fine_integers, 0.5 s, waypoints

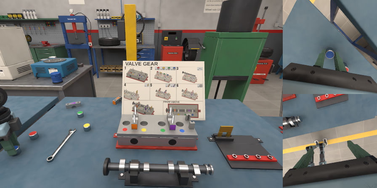R 365 -329 1039, 0 0 -100, -3 -100 0, 110. L 584 463 877, -1 1 -100, 89 46 -1, 29. Base. Head 0 26. Camera 229 0 1269, 90 0 -44, 0 -100 0
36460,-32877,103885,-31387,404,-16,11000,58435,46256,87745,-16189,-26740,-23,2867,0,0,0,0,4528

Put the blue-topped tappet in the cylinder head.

36460,-32878,103885,-31386,404,-16,11000,58436,46267,94931,-16196,-26738,-15,47,0,-1,0,0,4528
